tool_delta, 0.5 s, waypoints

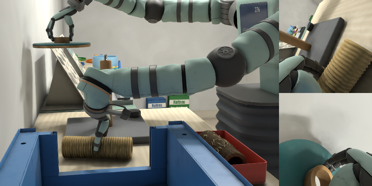R -274 58 1312, 0 100 0, -99 0 -16, 46, tips 13 9 105, 18 67 105, 4 68 105. L -109 316 924, -21 98 2, -10 0 -99, 45, tips 14 -12 105, 17 -69 105, 3 -69 105. Base. Camera 1152, 0 19 98, 100 1 0

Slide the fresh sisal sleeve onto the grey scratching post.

R500500499500500500485t503532492i499479495m501488497 L483495424505503493488t498495499i501505499m500504499 B500500500
